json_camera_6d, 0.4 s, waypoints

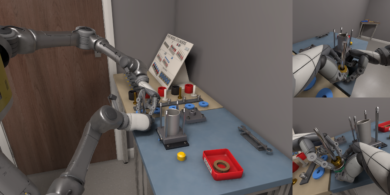R -7 103 939, 13 20 97, 99 4 -14, 27, tips 14 20 134, 17 77 135, 7 48 68, -11 47 60. L -7 70 931, -27 95 -16, -88 -17 44, 17, tips 15 -27 134, 17 -72 136, 7 -49 68, -11 -45 61. Base. Camera 500, -2 -91 -42
{"right": {"position": [-0.007, 0.103, 0.939], "rotation": [0.072, -0.979, 0.189, 0.988, 0.045, -0.145], "gripper": 0.027, "thumb": [0.014, 0.020, 0.134], "index": [0.017, 0.077, 0.135], "middle": [0.007, 0.048, 0.068], "ring": [-0.011, 0.047, 0.060]}, "left": {"position": [-0.007, 0.070, 0.931], "rotation": [-0.388, -0.258, -0.885, -0.882, -0.174, 0.438], "gripper": 0.017, "thumb": [0.015, -0.027, 0.134], "index": [0.017, -0.072, 0.136], "middle": [0.007, -0.049, 0.068], "ring": [-0.011, -0.045, 0.061]}, "base": [0.000, 0.000, 0.000]}

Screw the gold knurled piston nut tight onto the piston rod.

{"right": {"position": [-0.008, 0.105, 0.940], "rotation": [0.071, -0.979, 0.192, 0.989, 0.043, -0.145], "gripper": 0.011, "thumb": [0.016, 0.046, 0.128], "index": [0.020, 0.051, 0.127], "middle": [0.007, 0.048, 0.067], "ring": [-0.011, 0.047, 0.060]}, "left": {"position": [-0.006, 0.069, 0.929], "rotation": [-0.617, -0.330, -0.714, -0.645, -0.306, 0.700], "gripper": 0.002, "thumb": [0.016, -0.041, 0.131], "index": [0.018, -0.060, 0.132], "middle": [0.007, -0.048, 0.068], "ring": [-0.011, -0.047, 0.060]}, "base": [0.000, 0.000, 0.000]}
